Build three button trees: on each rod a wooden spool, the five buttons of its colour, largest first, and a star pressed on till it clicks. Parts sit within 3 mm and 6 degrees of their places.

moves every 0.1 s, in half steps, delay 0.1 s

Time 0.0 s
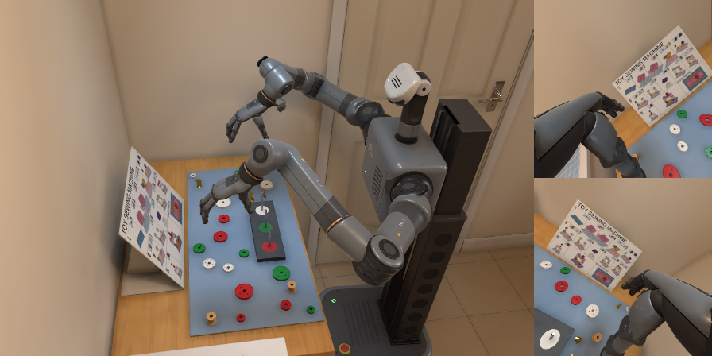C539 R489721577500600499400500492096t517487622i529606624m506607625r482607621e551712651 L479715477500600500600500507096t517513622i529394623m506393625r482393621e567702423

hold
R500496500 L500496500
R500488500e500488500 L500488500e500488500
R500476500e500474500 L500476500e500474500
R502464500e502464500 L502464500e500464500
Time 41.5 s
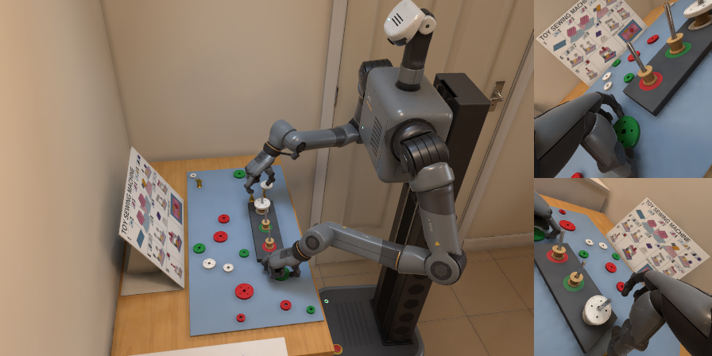C539 R497769569501600501412501452034t518511612i527582614m506543574r487540566e595740621 L517794489501600500599499489033t517488611i527419612m506456570r487460562e621733449

R463526593500512500500 L502460500
R463528595500512500500e501492516 L500434498t500495499m500500497r500499498
R463530593500514502500e499494514 L500418500500502500500
R463530593500514502500e494492520 L497416508500504500500
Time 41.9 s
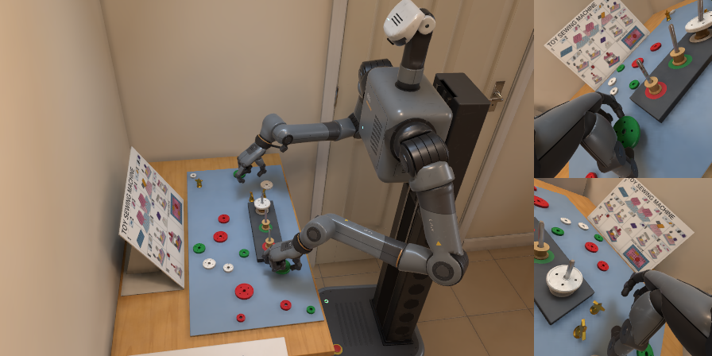C539 R489775589501600500408501460035t518511612i527582614m506543575r487540566e595738626 L518783489501600500599499488033t517488612i527420612m506456567r487459559e622732448

R463528593500512502500e487490519 L492428521500506498500m500499499r500499499
R463530591500512500500 L487442543500506498500
R465534590502512500500 L481450569500506500500
R472536572502510502500 L477458589500506500500
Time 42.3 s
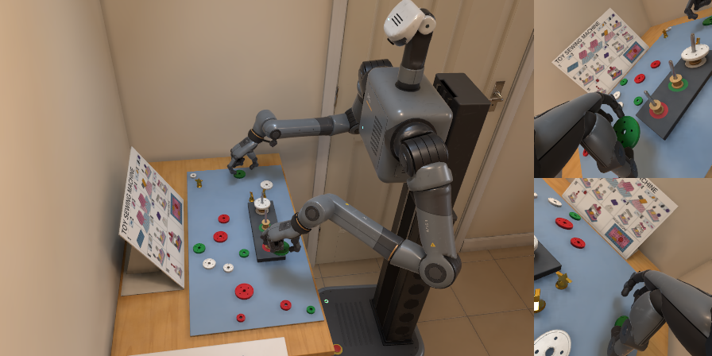C539 R481782610501600500405501469035t518511612i527582614m506543575r487540566e592736630 L516768496501600500599498484033t517487611i527420612m506455565r487458558e616732446

R485536543 L475466596500506500500
R492526519 L474472598500506500500
R498514506 L474478598500506500500
R500506498 L475486596502506500500e428516553
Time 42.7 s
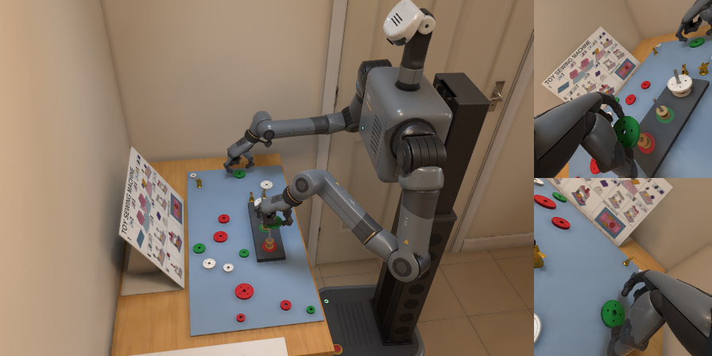C539 R477788619500600500404500472035t518511612i527582614m506543575r487540566e589735631 L510761517501600499598498480033t517487611i527420612m506455565r487458558e601739456

L477494593502506500500
L482508573500506500500
L489522543
R502500500 L497524518
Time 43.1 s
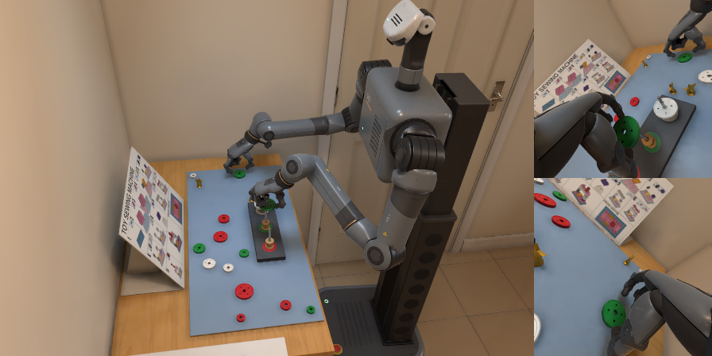C539 R477789618500600500404500472035t518511612i527582614m506543575r487540566e589736631 L505762535502600499597498475033t517487611i527420612m506455565r487458558e587742467

L500518504
L500510500
hold
L500502500
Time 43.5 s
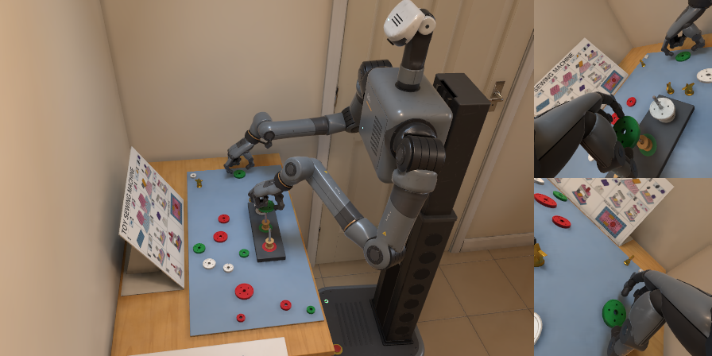C539 R478789618500600500404500472035t518511612i527582614m506543575r487540566e589735631 L505765537502600499597498476033t517487611i527420612m506455565r487458558e587742468

hold
hold
hold
R500508498 L500504500
R500518498 L500510500
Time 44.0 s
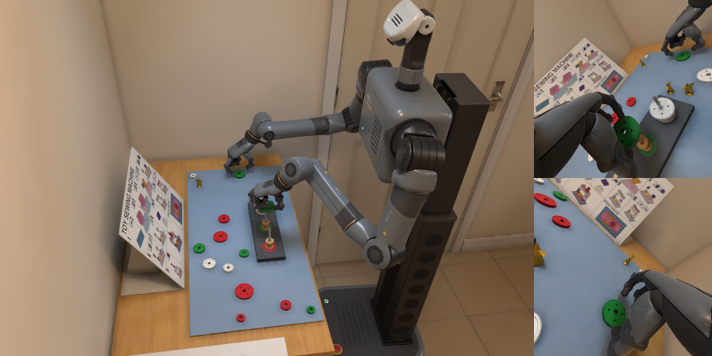C539 R478789618500600500404500472035t518511612i527582614m506543575r487540566e589735631 L505765537502600500597498476033t517487611i527420612m506455565r487458558e587742468

R500522498 L500512500
R500522500t500503496i500497496 L500512498
R500518500t500505495i500495495 L502512498
R500514500t500505496i500495496 L502514500
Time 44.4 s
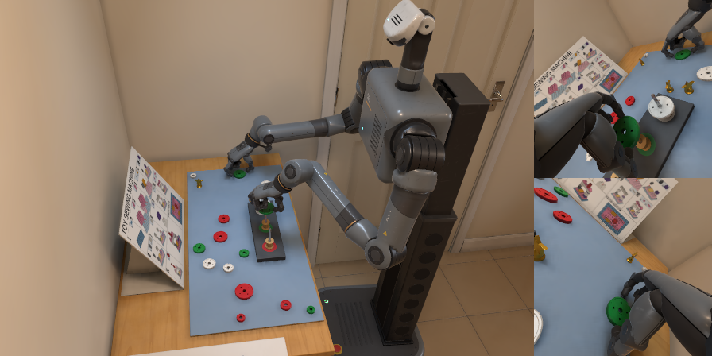C539 R477793618500600500404500472033t518512611i527581612m506543575r487540566e589736630 L505768536502600499597498476033t517487611i527420612m506455565r487458558e588742468

R500510500t500505499i500496499 L500522500
Rt500500501i500499500 L500534500
R502506500t500502500i500497500m500500497r500501498 L500544500
R502508500t500503500r500500497 L500550500
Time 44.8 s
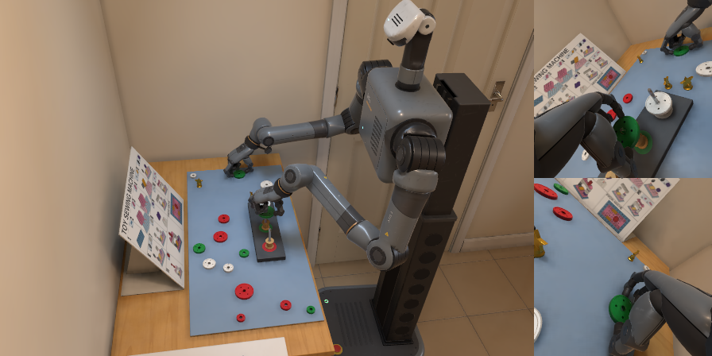C539 R477795618500600500404500472028t517516608i527577609m506543575r487540566e589736630 L505773536502600499597498475033t517487611i527419612m506455565r487458558e589742467

Rt500504499i500496499m500500497r500500497 L500540500
R502506500m500500497r500500497 L500528500t501497500
R502500500 L500516500t501499500i500501500
R502492500m500500497r500500497 Lt500501501i500500501
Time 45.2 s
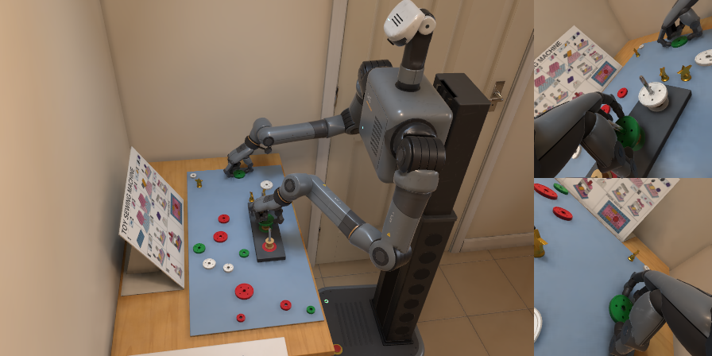C539 R477795618499600500404500472027t517517607i527577608m506544571r487540563e589736629 L505781536502600499597498476033t517487611i527419612m506455565r487458558e591743467

R502474498 Lt500501502i500499502
R503458492m500500497r500501497 L500496500t500502504i500498504
R508450473 L500486500t500502504i500497504
R516448453500498500500 L500470500t500499499i500503496m500501510r500502508
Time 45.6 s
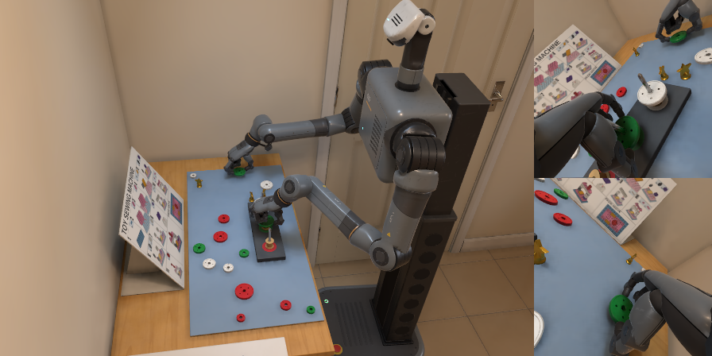C539 R478790617500600500404500472027t517517607i527577608m506544568r487541560e589736630 L505782537502600499597498476036t517489614i527417615m506455565r487458558e591743467

R521450435500496500500t501503500i500495500m500501498r500501499 L500450500t501497497i500502499m500501509
R526458426 L498438498t501496499i500504500m500500505r500501505e482496499
R526464420500496498500 L483450493t500497495i500503496m500500502r500500502
R527468416 L463474485500502500500t500499500i500502498m500500501
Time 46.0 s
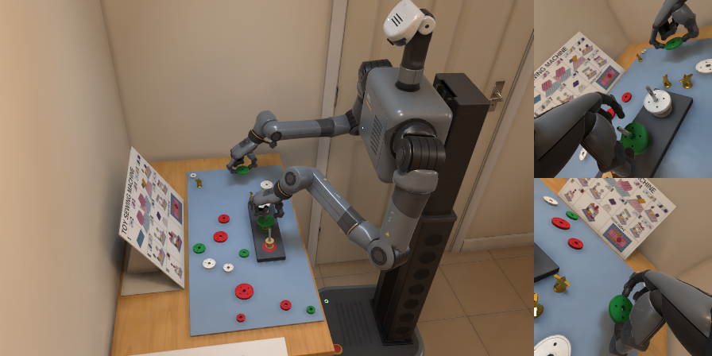C539 R482779604499600500404500471027t517517608i527577609m506544565r487542558e593737628 L505772536501600500597499475033t517487613i527419615m506456574r487460565e589742467

R527470416498496500500 L438498477500504500500t500498500i500503499m500500498r500499498
R527472416498496500500 L418516468500506500500t500501499i500499500m500500501r500500501
R527474416500496500500 L410526465500506500500t500499499i500502499m500500499r500500501
R527474416500496500500 L407530463502506502500t500498499i500502499m500500497r500500498
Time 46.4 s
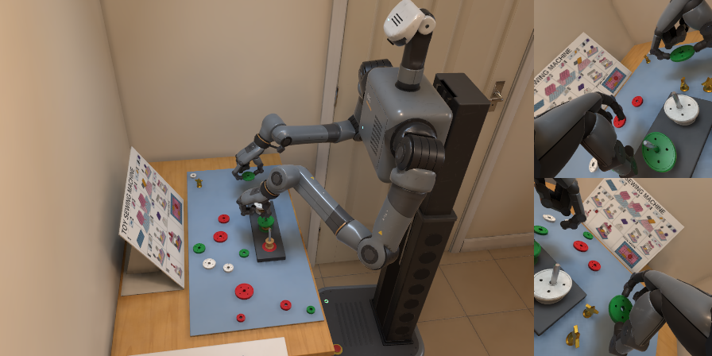C539 R488772586500600500405500468027t517516608i527576609m506545565r487542558e595740622 L492771532502600499596498473029t517485612i527423612m506456573r487459565e581740467

R527472416500494500500 L407530463502506502500t500501500i500498500m500500501r500500501
R529472416 L407530463500506502500t500499500i500500499m500500501r500500499
R529474416500496498500 L406530465500506502500t500498499i500501499m500500498r500500498
R527474416 L406532465502506502500
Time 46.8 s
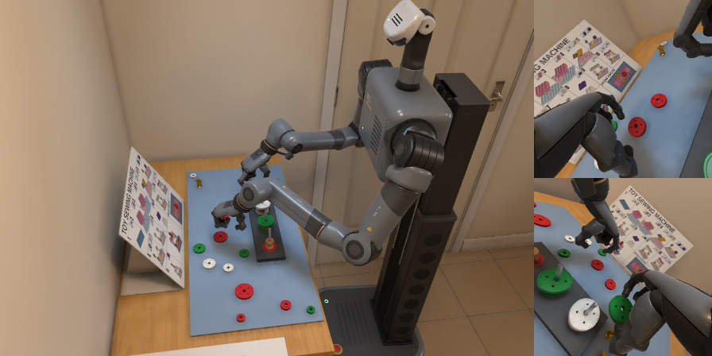C539 R494766567499600500406500465027t517516608i527576609m506545565r487542558e594742616 L472777524501600499595499468029t517485611i527422611m506457574r487460566e568736466

R527476416500496500500 L412534465502506502500t500502500i500499500m500500502r500500502
R528480418498494500500 L422536468500506502500t500501500i500501499m500500502r500500502
R526490424 L444536478t500499500i500502499m500500498r500499498
R521502437500498500500e477500492 L471534490m500500497r500500497
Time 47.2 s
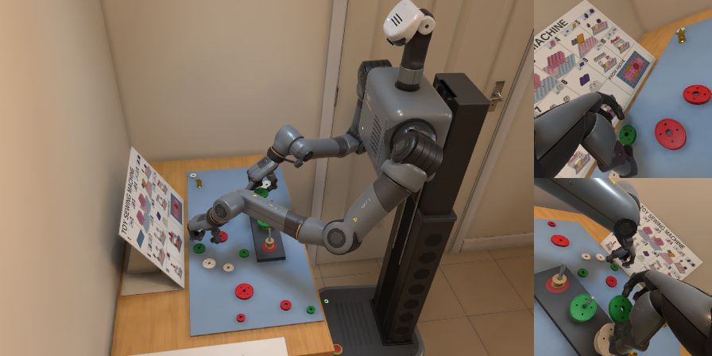C539 R501761548500600500408500462027t517516608i527576609m506545565r487542558e591744608 L452785516501600500593499464028t517485610i527423610m506457573r487460565e555728470

R515514461500498500500e481498511 L490524497t500501498i500497500m500500503r500500502
R507522483 L498510502i500497500
R503520492
R502512498 Lr500500501
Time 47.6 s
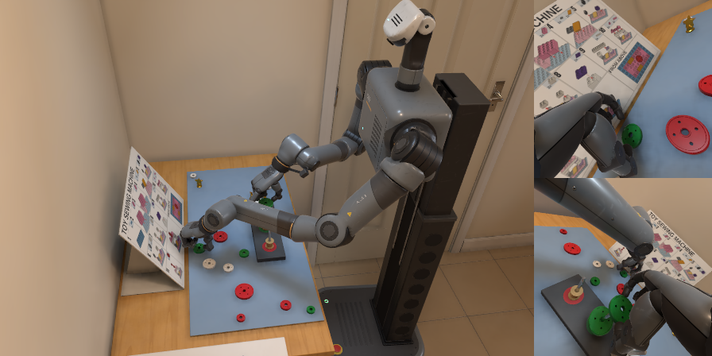C539 R504763539500600500408500461027t517516608i527576609m506545565r487542558e588744607 L448790515501600500593499463028t517484609i527423610m506457574r487460566e552727472

R500506500
R500504500
hold
hold
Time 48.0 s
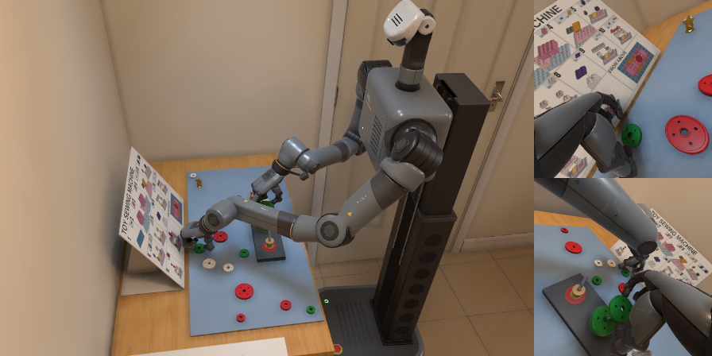C539 R504765538500600500408500461027t517516608i527576609m506545565r487542558e589744607 L448790515500600500593500463029t517485608i527422609m506456575r487460566e552727472

hold
R500506500 L502510500
R500512500 L504518500
R502514502 L504522502
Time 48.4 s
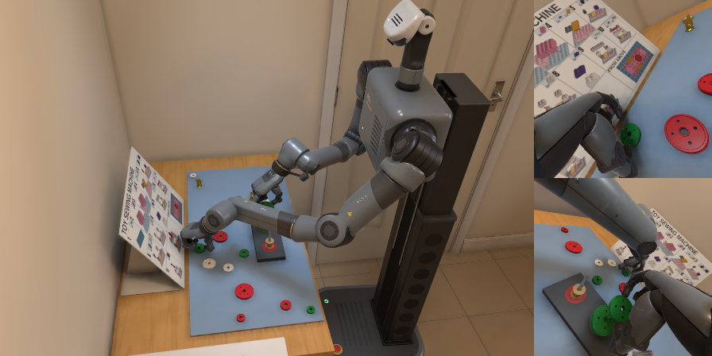C539 R504766538500600500408500461027t517516608i527576609m506545565r487542558e589744607 L449792515500600500593500463029t517485608i527422609m506456575r487460566e552727473

R500512502 L502520502t500498499i500502499
R500512500 L500516500t500496499i500504499
R500512500 L500512500t500495500i500505500
R500520500 Lt500495500i500505500
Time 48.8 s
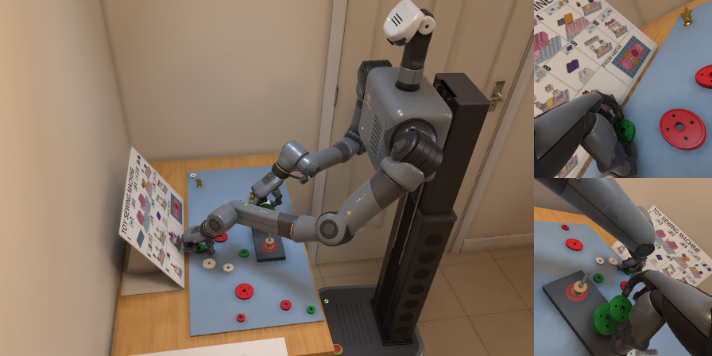C539 R504769538500600500408500461027t517516608i527576609m506545565r487542558e590744607 L449795515500600500593500463025t517482607i527425609m506456575r487460566e552727474

R500528500 Li500505500
R502536500 L502504498500500500500t500501500i500501500
R502540500 Lt500500499i500502499m500500498r500500499
R500532500 Lt500498499i500503499m500500497r500500497
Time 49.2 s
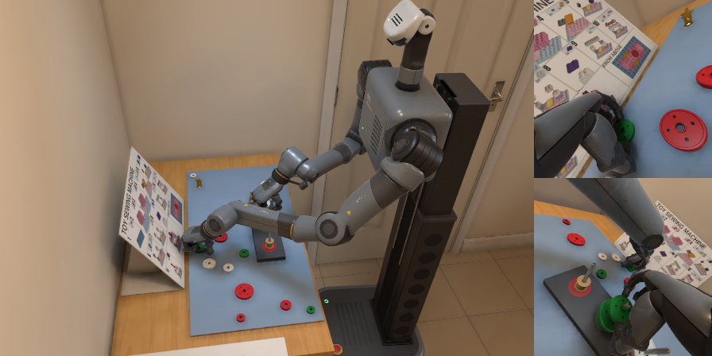C539 R504776538500600500408500461027t517516608i527576609m506545565r487542558e591744608 L449795515500600500593500463023t517481608i526427609m506456575r487460566e552727474

R500522500t501503500i500497499 L502502498t501497499i500504499m500500497
R500512500t500501500i500499500 L502496500m500500497r500500497
R500504500t500499500i500501500 L502490500t500497500m500500497r500500497
Ri500501500 Li500504500m500500497r500500497
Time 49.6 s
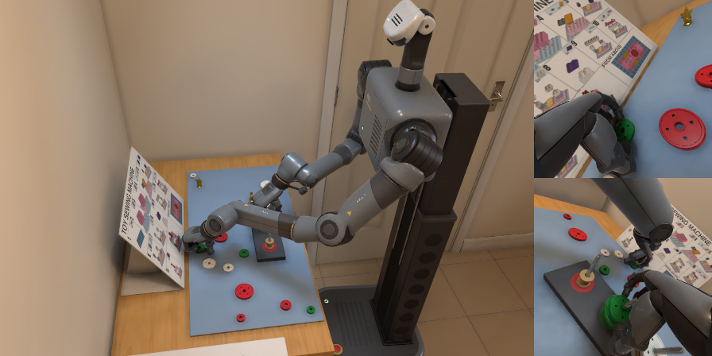C539 R504780538500600500408500461028t517516608i527577609m506545565r487542558e592744608 L449795515500600500593500463022t518480607i526428608m506456571r487459563e552727474

R500496500 Lm500500497r500500497
R500484500t500499500i500501500
R500466498t500495504i500504505 L498498500i500504499m500500497r500499498
R500444500i500505506
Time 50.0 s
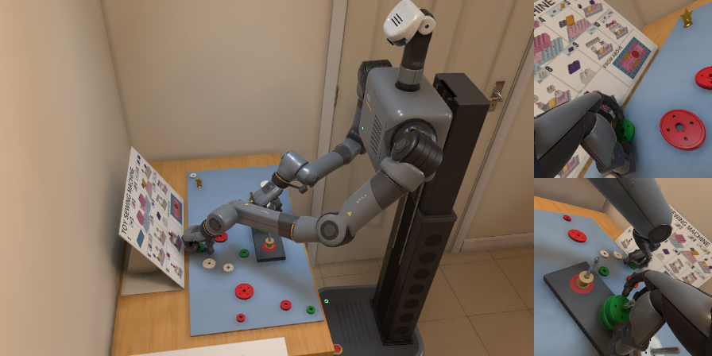C539 R504778538500600500408500461030t517515608i527579610m506545565r487542558e592744608 L449795515500600500593500463022t517480608i526428609m506456568r487459560e552727474

R500430504i500502503m500499503r500499503 L502496500
R501436518t500500501m500500506r500499505 L506480502
R501454540500502500500m500500506r500498506 L514462505e510502477
R503476570500506500500m500500506r500499505 L537452515
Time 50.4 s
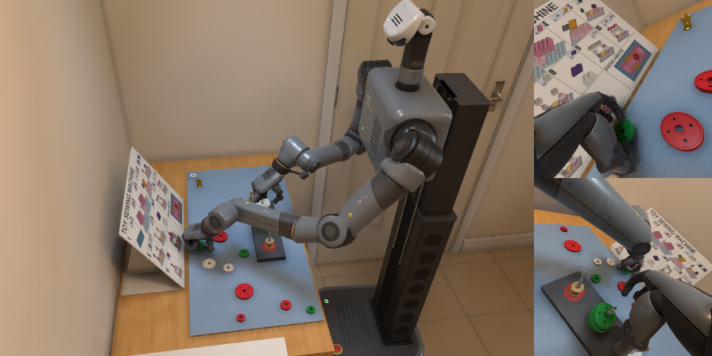C539 R504764541500600500408499461035t517511612i527582614m506544569r487541562e590744608 L450791515500600500593500463021t517480608i526428609m506456566r487458559e553728473

R503494594500506498500r500500504 L562452525
R504508605500506500500m500500503r500500502 L576454530
R504516607500506500500r500500501 L582458532
R504520607502506500500 L586460533
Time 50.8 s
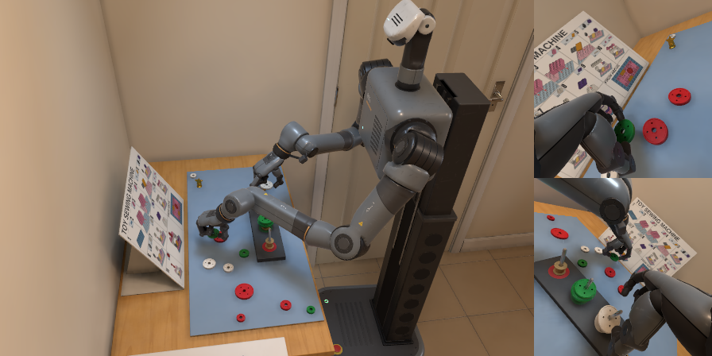C539 R505764562500600499406500465035t517511612i527582614m506544574r487540566e598741617 L463781521499600500593501463021t517480608i526428609m506456566r487458559e561732466

R502522606502506500500 L584462533
R502524606500506500500 L584462532
R502528604500506500500 L586462533
R503536594502506500500 L586462533
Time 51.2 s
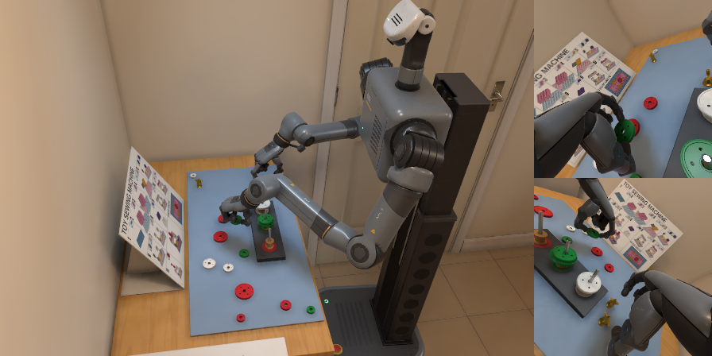C539 R505769586500600499405500469035t517511612i527582614m506544575r487540566e608735628 L482772528499600500593501463021t517480608i526428609m506456566r487458559e573737464

R502544580502506500500 L584462532
R502554552 L576470530e532510498
R502562524500502500500 L568480527
R499558508 L547496518
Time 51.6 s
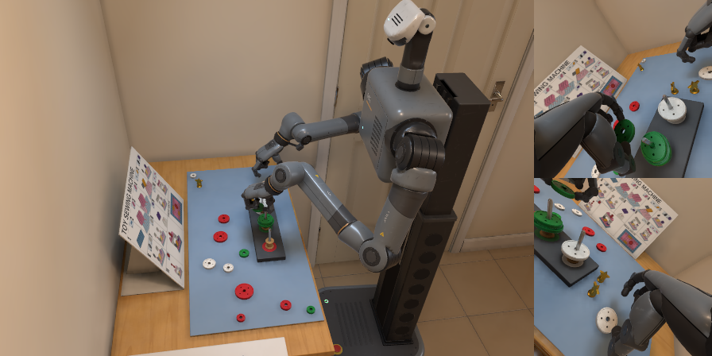C539 R506780601500600500404500472035t517511612i527582614m506544575r487540566e614731633 L500764534499600500593501464021t517480608i526428609m506456566r487458559e582740463

R500548500 L525510510
R500530498 L510516505
R500512498 L502512502
R500502500 L500506500
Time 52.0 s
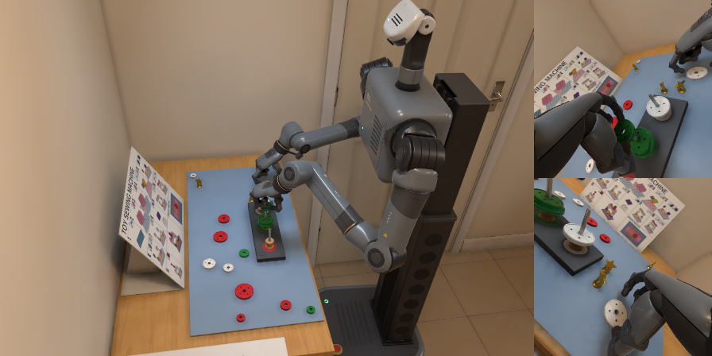C539 R506789601500600500404500473035t517511612i527582614m506544575r487540566e615732631 L505766536500600500593500464021t517480608i526428609m506456566r487458559e586741464

L500502500
L500502500
hold
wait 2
R498508500 L500502502
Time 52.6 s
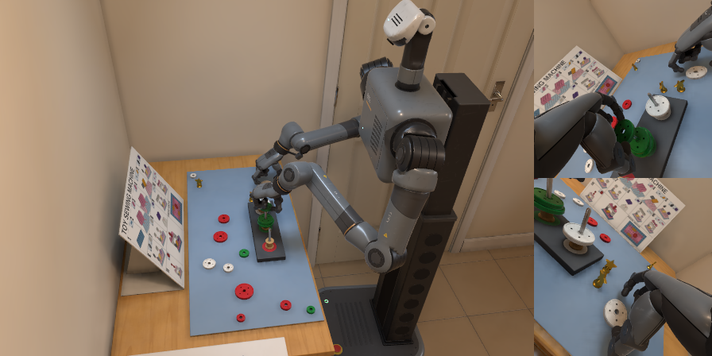C539 R506789601500600500404500473035t517511612i527582614m506544575r487540566e615732631 L505767536500600500593500463021t517480608i526428609m506456566r487458559e587741464

R498518500 L500506502
R498520500 L498508500
R500518500t500503496i500497496 L500510500
R500516500t500505495i500495495 L500512500
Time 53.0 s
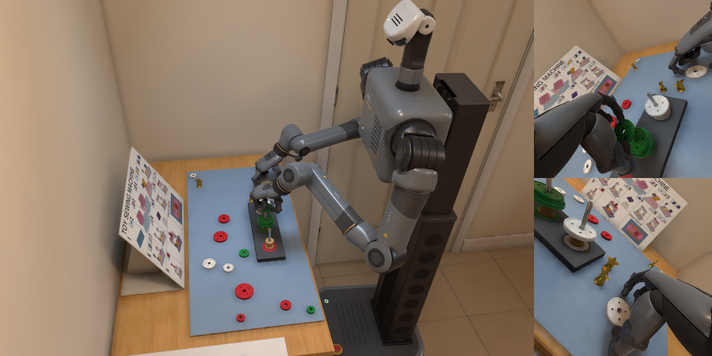C539 R505792601500600500404500473035t517511612i527582614m506544575r487540566e614732630 L505768537500600500593500463021t517480608i526428609m506456566r487458559e587741464

R500514500i500495496 L500514500
R500510500t500504499i500496499 L500518500
R500508500t500501500i500501500 L500522498
Rt500503500i500498500m500500499r500500499 L500528498
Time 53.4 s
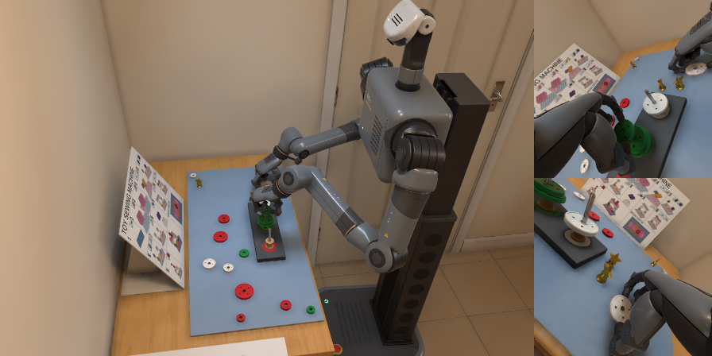C539 R505795601500600500404500473028t517516607i527577609m506544575r487540566e614733630 L505771537500600500593500463021t517480608i526428609m506456566r487458559e588741464

R502506500t501504500i500497500m500500497r500500497 L500532500
Rt501505499i500496499 L500526500
R502504500m500500497r500500497 L500518500t501497500m500499499
R502498500m500500497r500500497 L500510500t501499500i500501500m500499500
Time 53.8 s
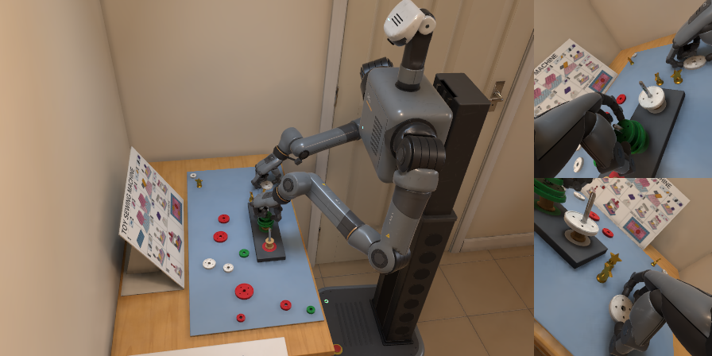C539 R505795601499600500404499473027t517517607i527577609m506544572r487540564e614733629 L505777537500600500593500463021t517480608i526428609m506456566r487458559e589741464

R502488500t500504500m500500497 Lt500501500i500499500m500501500
R500472498m500500497r500500497 Lt500502500m500501501
R499456492 L500498500t499500500
R496442474m500500497r500501498 L500488500t500501500i500499500
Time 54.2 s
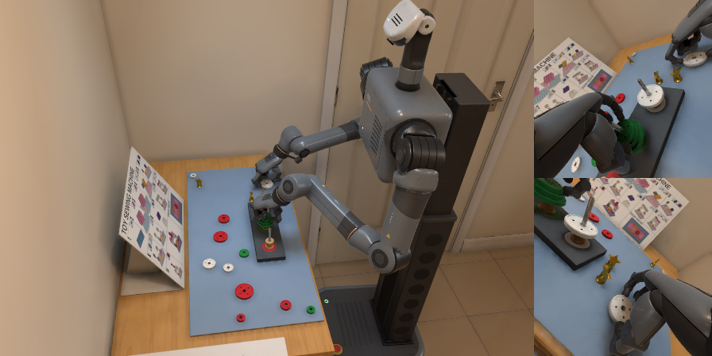C539 R505792601500600500404500473027t517517608i527577609m506544569r487540561e614732630 L505779537500600500593500463023t517481608i526427609m506456566r487458559e589741464

R495434456 L498474500t500504500i500496500
R493434439 L494460498500502500500t500506501i500495500
R491438429 L489454491500504500500t500503500m500500502r500501502
R492444425 L472464476500508500500m500500505r500501505
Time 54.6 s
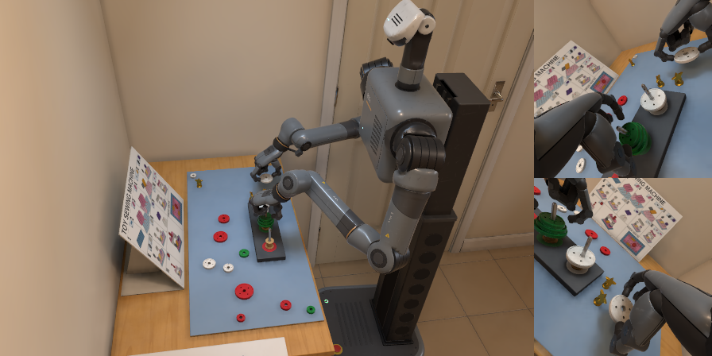C539 R504778592500600500404500473027t517517608i527577609m506544566r487541559e612734629 L504773537500600500593500463029t517485608i527423609m506456566r487458559e588741464

R492448423 L455482462500512500500m500500506r500501506
R490452421 L440500449500514500500m500500505r500500505
R490456421 L430512441500516500500m500500504r500500503
R492468427 L427520438500516500500r500500502
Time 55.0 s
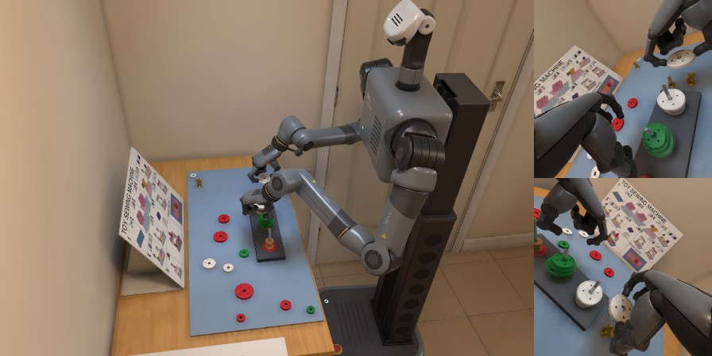C539 R502766575500600500404500473027t517517608i527577609m506544566r487541559e603739622 L495769529500600500589500455030t517486608i527422609m506457572r487460565e582738459

R493484437 L426524440500516500500
R497504460 L428528440500518500500
R499516482 L430528440500518500500
R500518494 L430530440502516500500
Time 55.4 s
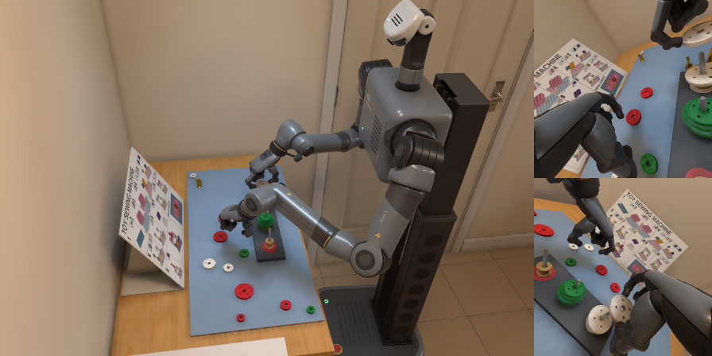C539 R501763562500600500404500473027t517517608i527577609m506544566r487541559e596742615 L479774515500600500583499444030t517486608i527422609m506457575r487460566e572732452

R500512500 L430534442502516502500
R500508500 L436540447500516502500
L445544454500514500500
L466542471500508500500
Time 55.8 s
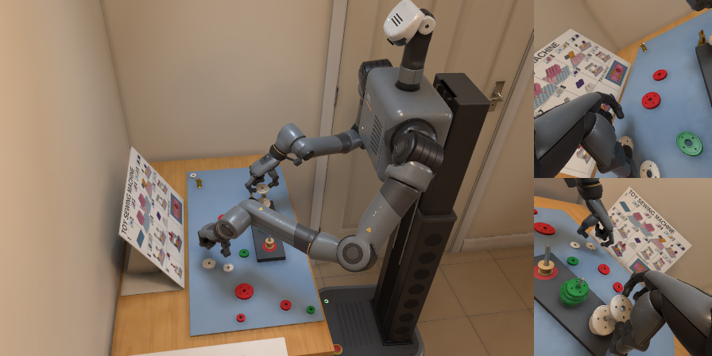C539 R501766561500600500404500473027t517517608i527577609m506544566r487541559e597742615 L464782503500600500575500433030t517486608i527422609m506457575r487460566e562725451

R500500502 L485536489
L496522496
L500510500
hold
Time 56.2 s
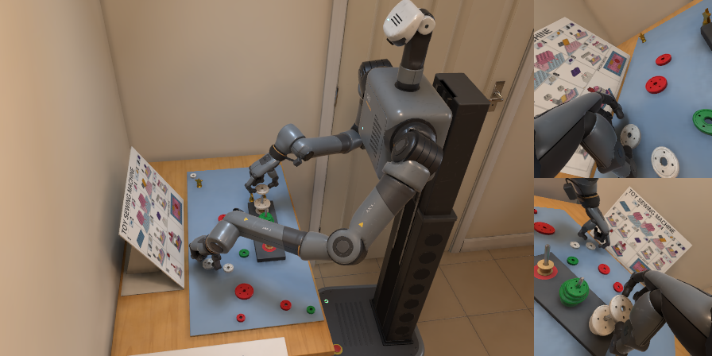C539 R501766561500600500404500473027t517517608i527577609m506544566r487541559e597742615 L458790499500600500572500431030t517486608i527422609m506457575r487460566e557724454

L500500500500502500500
hold
hold
R502504500 L502508500
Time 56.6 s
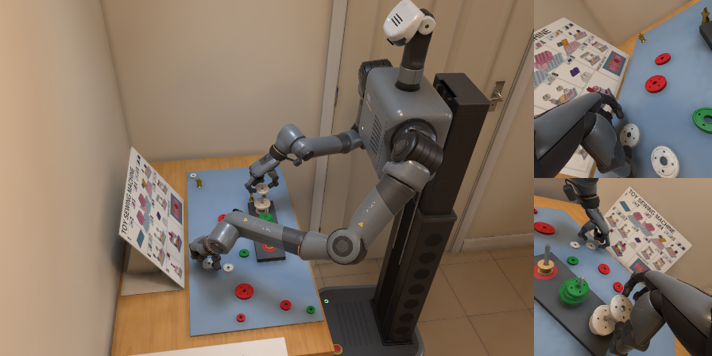C539 R501766561500600500404500473027t517517608i527577609m506544566r487541559e597742615 L458790499500600500572500430030t517486608i527422609m506457575r487460566e557724454

R502508498 L502516498
R500510498 L502520498
R500510500 L500518500t501497500i500503500
R500512500 L500514500t501495500i500505500
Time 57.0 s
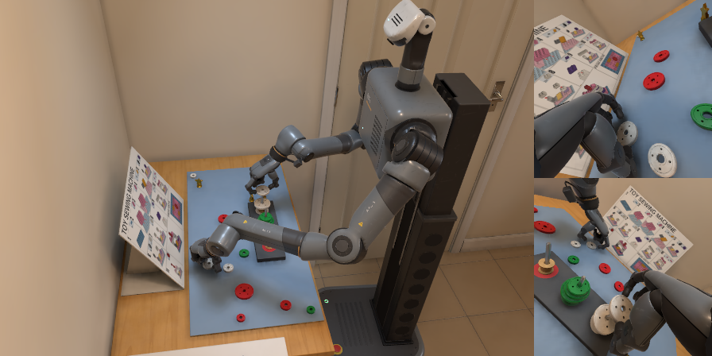C539 R501767561500600500404500473027t517517608i527577609m506544566r487541559e597742615 L459793498500600500572500430030t517486608i527422609m506457575r487460566e557724455

R500514500 L500510500
R500520500 Lt500496500i500505500
R502528500 Lt500497500i500505500
R502536500t502504499r500501499 Lt500501500i500501500
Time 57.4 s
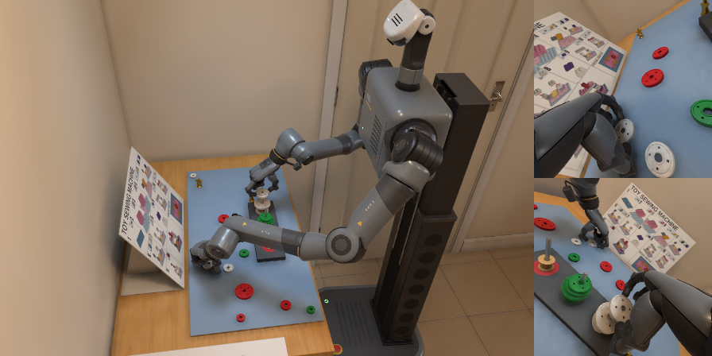C539 R501771561500600500404500473027t517517608i527577609m506544566r487541559e598742615 L459795499500600500572500430023t518481608i526426609m506457575r487460566e556724456

R500540500 Lt500499499i500502499m500500499r500500499
R500532500 Lt500497499i500503499m500500497r500500497
R500522500t501503500i500497500 L500500500t500496499i499504499
R500512500t500501500i500499500 L500494500i500505499m500500497r500500497
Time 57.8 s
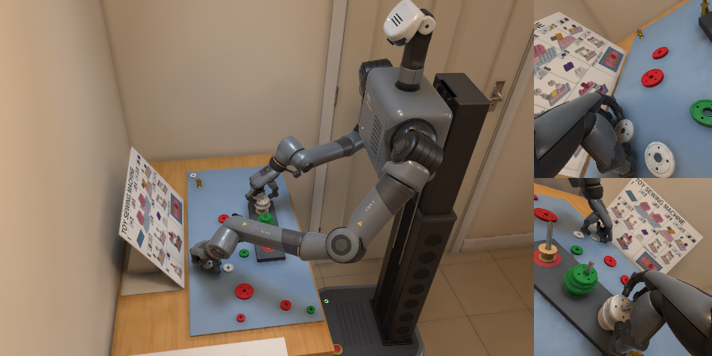C539 R501779561500600500404500473027t518517607i527577609m506544566r487542558e600742615 L459795499500600500572500430022t517481608i526428609m506457573r487460565e556724456

Rt499499500i500501500 L500486500t501496499m500500497r500500497
Ri500501501 L502474504m500500497r500500497
R500494500t500498500i500502502 L507464511m500500497r500500497
R500484500t500497502i500502504 L520458528m500500497
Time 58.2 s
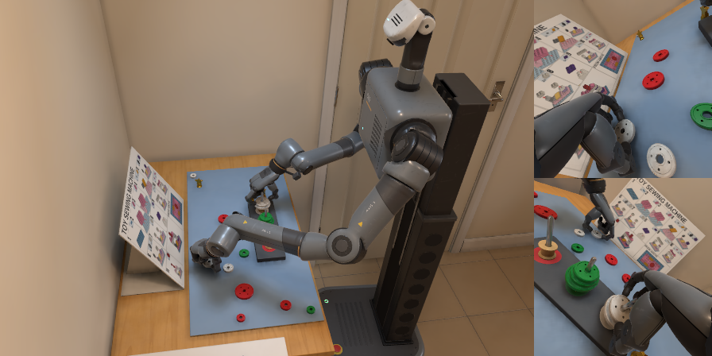C539 R501780561500600500404500473028t517516608i527578609m506544566r487542558e600742615 L459792499500600500572500430021t517480607i526428609m506457569r487460561e557724455

R500472500t500503500i500497499m500500509r500498509 L533456547
R500458500t500502500i500498499 L543460562m500499498r500499499
R492446501500498500500t500505498i500496498m500500505r500499505 L547466568
R468450504500490500500t500502500i500497499m500500502r500500502 L549470570
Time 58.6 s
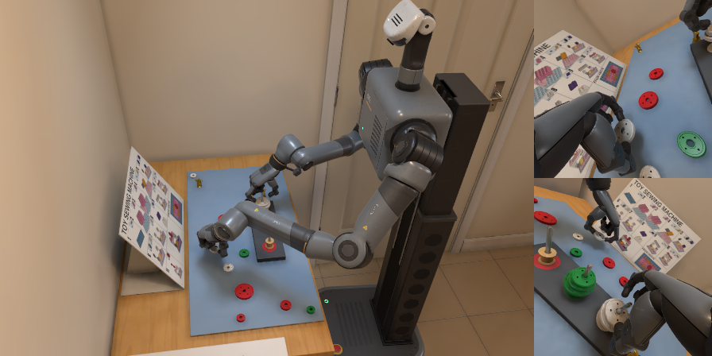C539 R501774561500600500404500473027t517517608i527577610m506544573r487540565e599742615 L465783508500600500572500430021t517480607i526428609m506456566r487459559e561726453

R439460507500482500500t500501499i500500499 L549470572
R417472510500474500500t500504499i500497498m500500498r500500498 L547472572
R405480513500468498500t500499500i500498499m500500501r500500501 L549472570
R399482514500466500500t500501500i500496499m500500499r500500499 L549470570
